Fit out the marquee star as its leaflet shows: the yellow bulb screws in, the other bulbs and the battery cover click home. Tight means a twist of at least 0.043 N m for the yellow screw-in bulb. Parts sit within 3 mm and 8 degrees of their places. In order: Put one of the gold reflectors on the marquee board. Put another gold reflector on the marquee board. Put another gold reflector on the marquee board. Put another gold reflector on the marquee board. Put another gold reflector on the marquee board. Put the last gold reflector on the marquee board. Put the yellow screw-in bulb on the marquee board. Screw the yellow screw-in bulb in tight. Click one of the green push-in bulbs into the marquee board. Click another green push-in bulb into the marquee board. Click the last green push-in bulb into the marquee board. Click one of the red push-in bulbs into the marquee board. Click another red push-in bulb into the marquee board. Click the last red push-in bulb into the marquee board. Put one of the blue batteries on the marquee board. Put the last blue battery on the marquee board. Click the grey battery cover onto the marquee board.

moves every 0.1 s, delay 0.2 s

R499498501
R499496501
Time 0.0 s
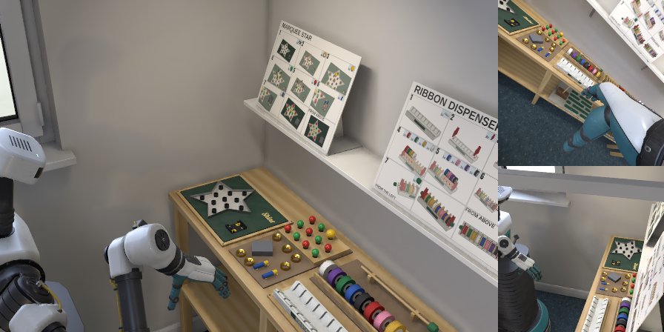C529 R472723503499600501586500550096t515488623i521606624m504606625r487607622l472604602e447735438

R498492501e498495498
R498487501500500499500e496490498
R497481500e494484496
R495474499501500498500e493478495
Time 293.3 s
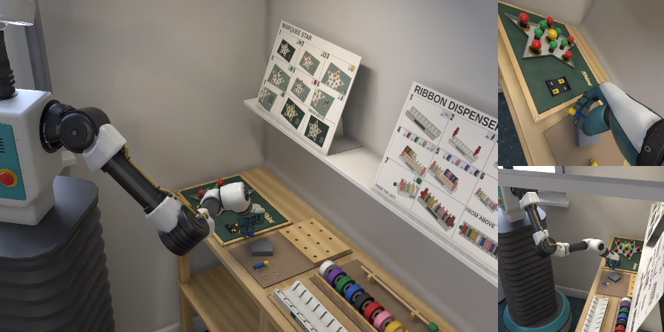C529 R500772636501600499538500592010t515534624i524559625m507558625r490542556l478542551e462703540

R489498524500464500500
R489498524500465500500
R489499523500466500500
R490501519500470500500
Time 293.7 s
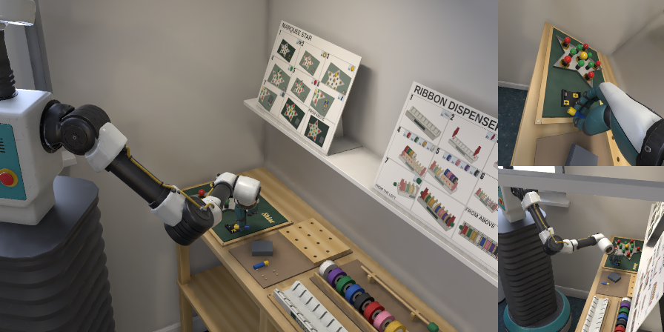C529 R496772646501600499490501600010t515534624i524559625m507558625r490542556l478542551e464704551

R493503513500476500500t501507498r500501500
R496504507500483500500
hold
R498499500500497500500
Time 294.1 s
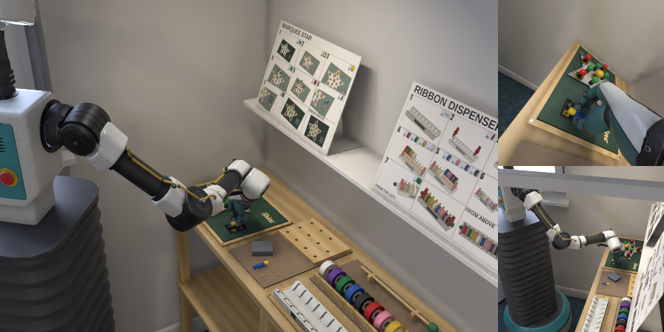C529 R493774653500600500454500589010t515534624i524559625m507558625r490543556l478542551e462706567

hold
hold
R499498499
hold
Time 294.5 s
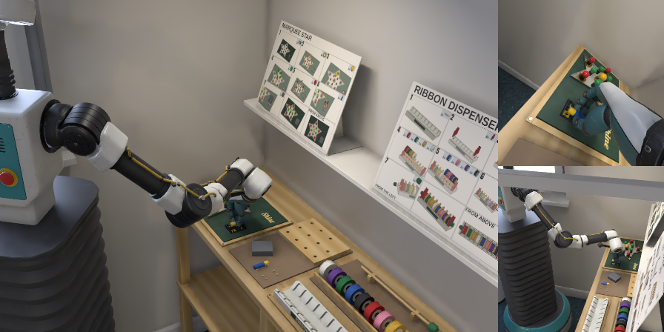C529 R492774653500600500450500586010t516534624i524559625m507558625r490543556l478542551e461706571

R499499500
R499501500500498500500
R498503501500496500500
R498505500
R498506500
R499507499
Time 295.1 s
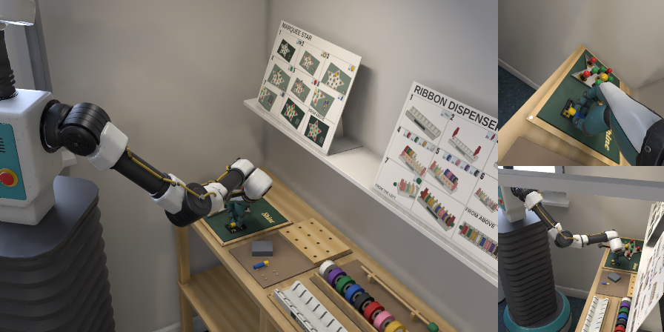C529 R492775653500600500448500585010t516534624i524559625m507558625r490543556l478542551e461706573

R499506500
R499504500
R499502500t500504499i499498499m500498499
Rt500501500i500501500m500501500
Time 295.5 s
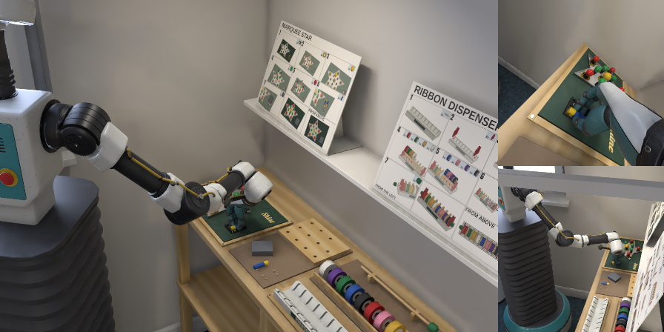C529 R492779653500600500447500585010t516533624i524558625m507558625r490543556l478542551e460707575

Rt500499500i500503500m500503500
Rt500497500i500505500m500505500
hold
Rt500498500
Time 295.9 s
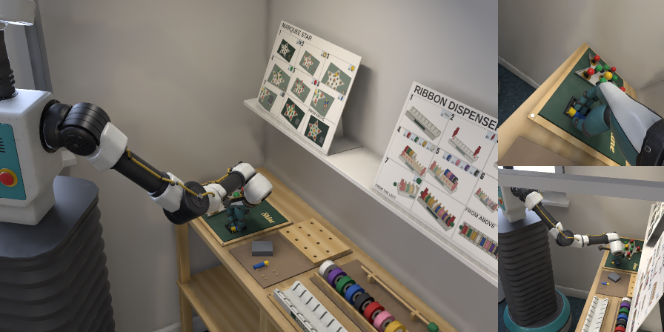C529 R492779653500600500447500585012t515532624i524559625m507559625r490543556l478542551e459707576

Rt500500499i501503501
Ri501503501
Rm500501501
Ri501503501
hold
Rt500500501
Ri500503501
Rm500501500
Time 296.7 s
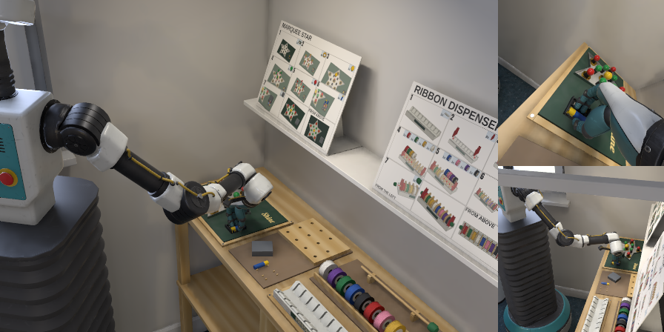C529 R492779653500600500447500585018t515530624i524563625m507562625r490543556l478542551e459707576

R499498499
R499494500
R499490500
R499485500m500501500r500498502l500499502
R500481497t500496500i500502499m500504500r500499504
R503478489r500498507l501498505
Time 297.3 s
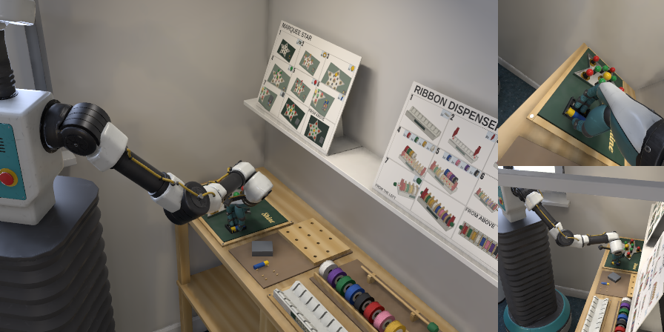C529 R492778653500600500447500585019t515530624i524566626m507563625r490543556l478542551e460707575

R508479477l501497504
R515487460r500500504l501498505
R521494446r500500502l501499504
R524498439r500500502l501500502
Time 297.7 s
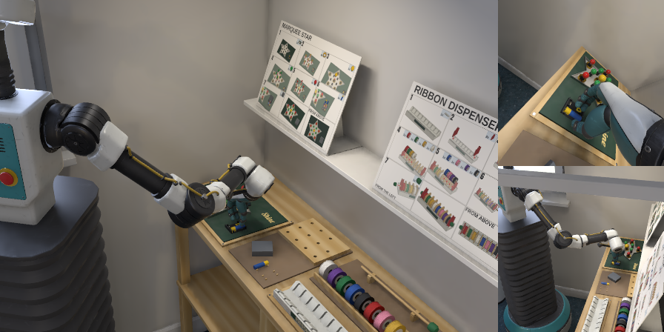C529 R494771649500600500447500585026t515527624i524567625m507567625r490541562l478540555e464703567

R525498437500501501500l500500501
R524498439r500500502l500500501
R522499445r500499501
R517502456
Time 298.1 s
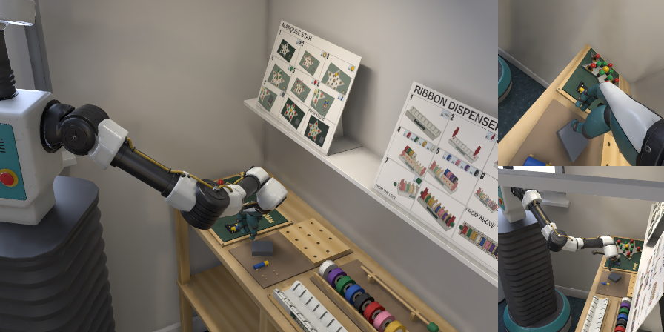C529 R503770627500600500447500585026t515526624i524567625m507567625r490541565l479539559e475689549

R512506468
R505510483499501500500
R501511494
hold
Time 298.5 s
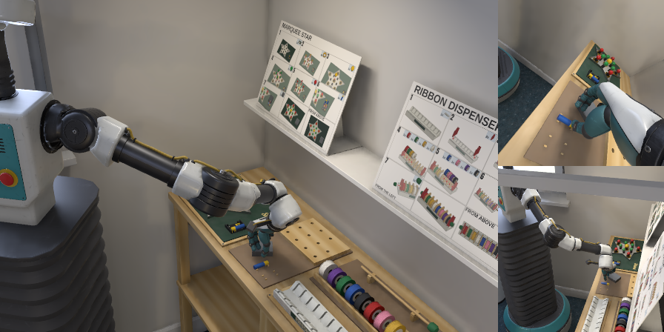C529 R511771610500600500448500585026t515526624i524567625m507567625r490540566l479539560e479677543

hold
R498498500
hold
hold
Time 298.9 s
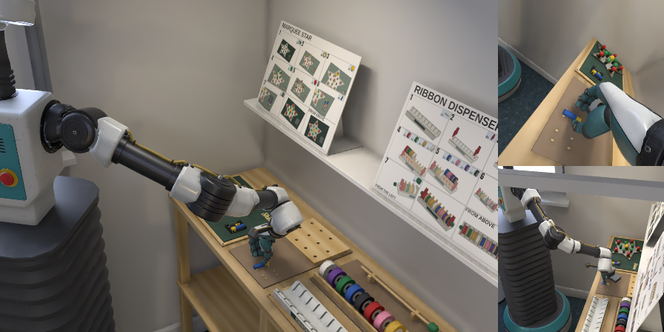C529 R512774607500600500448500586026t515526624i524567625m507567625r490540566l479539560e478681544

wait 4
R499502501500499500500
R499507501
R499511501
R499511501
R499510501
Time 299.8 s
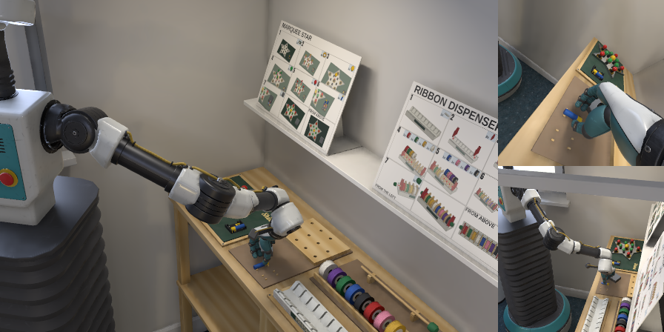C529 R512776607500600500448500585026t515526624i524567625m507567625r490540566l479539560e477683544

R498508500
R498504500
hold
hold
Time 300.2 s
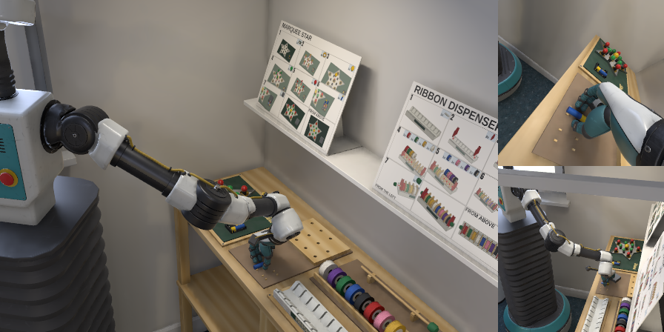C529 R512781607500600500448500585026t515526624i524567625m507567625r490540566l479539560e474689547

Rt500505500i499496500m500495500
hold
Ri500496500m500495500
Rt500504500i500496500m500495500
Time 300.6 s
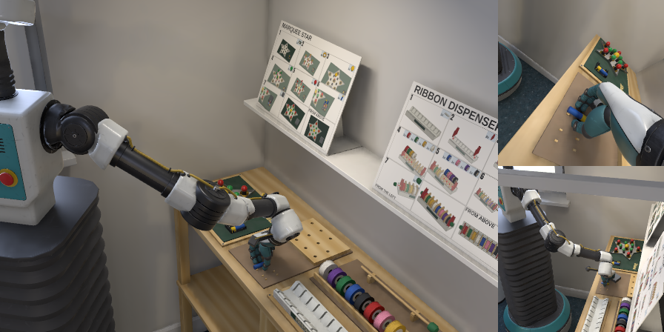C529 R512781607500600500448500585022t515528624i524566625m507565625r490540566l479539560e474689547

Rt500504500i500496500m500495500
Rt500505500i500496500m500495500
Rt500506500i500496500m500494500
Rt500500499i500496500m500500499
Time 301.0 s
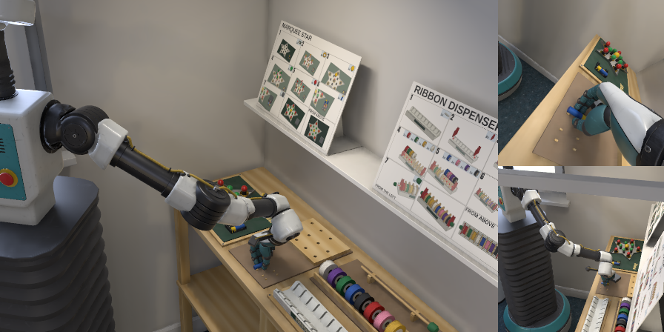C529 R512781607500600500448500585013t515532625i524561625m507560626r490540566l479539560e474689547

Ri500495500
Rt500507498i500499499m499496498
Rt500512497i499498498m499494498r500501498l501501498
Ri499497498r500500497
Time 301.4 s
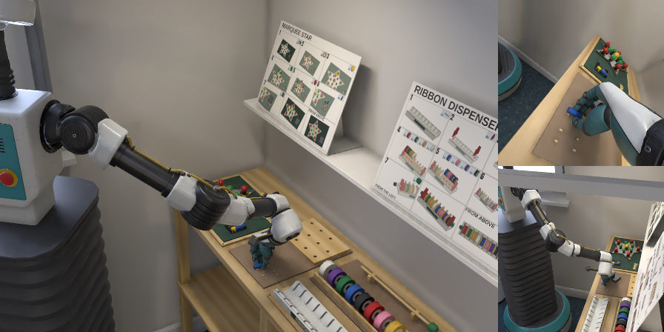C529 R512781607500600500448500585012t515532624i524558626m507559625r490540566l479539560e474689547

Rm500494498l501500497
Rt501510498r500500497l500500497
Rr500500497
Rr500500497l500500498
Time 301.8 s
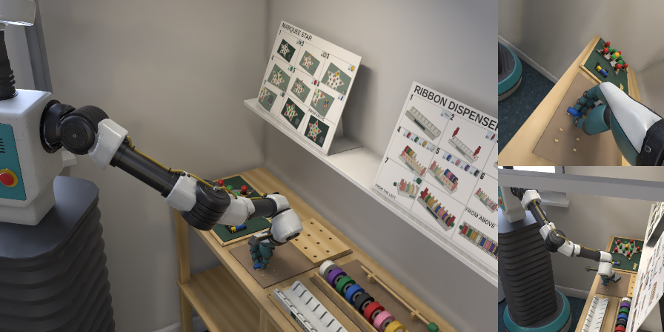C529 R512781607500600500448500585010t515534624i524559625m506558625r490540563l479539557e474689547

Rr500500497l501501498
hold
R498497500r500501497l500501498
R498492500
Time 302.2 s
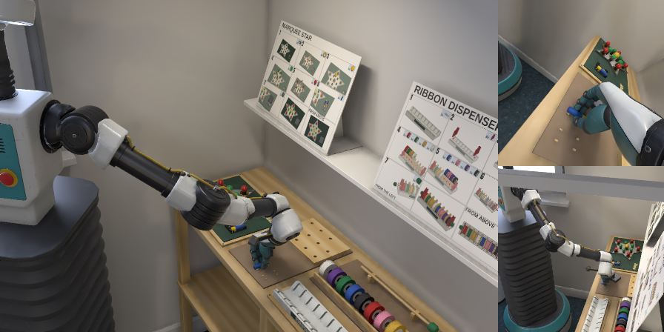C529 R512781607500600500448500585009t515534625i524559625m507558625r490540559l479540554e474689547

R498483503
R496472508499500499500r500501499l500501498
R488473522496500498500
R479482543494501496500
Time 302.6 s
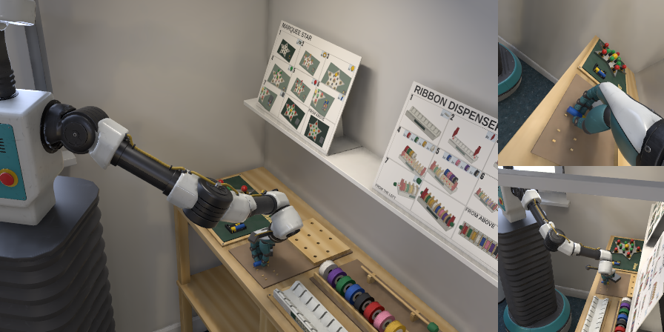C529 R512777608500600500448500585009t516534625i524559625m507558626r490541557l478541552e476687546

R472492560492501495500r499501499
R470496567492501494500
R470498568491501494500
R470498568491501494500
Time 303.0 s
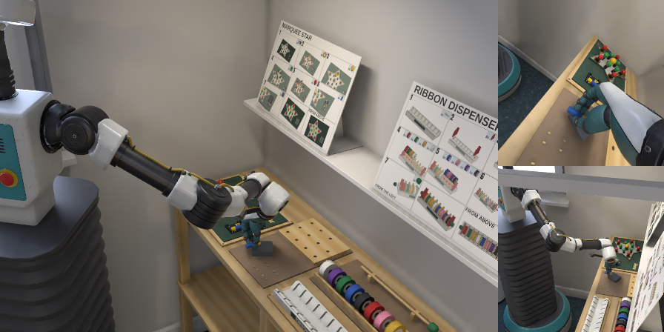C529 R504772624505599491448511585009t516534625i524559625m507558626r490542556l478542551e475688548

R471499564491501494500
R475499554492501495500
R480500541494500496500
R486503526496500497500
